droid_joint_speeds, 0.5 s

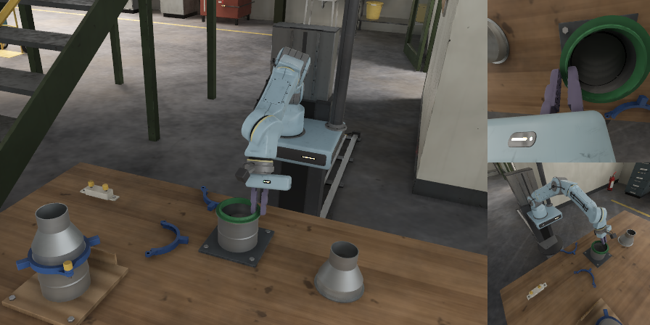R joints -17 58 -18 53 9 53 158, 811 137 108, 42 11 -90, 12 -99 -6, 11. Torso joints 508. Camera 1678 415 706, -83 -30 -46, -35 93 3

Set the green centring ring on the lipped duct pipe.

[0.00, -0.01, 0.00, 0.01, 0.00, 0.00, 0.00, 0.65, 0.000]
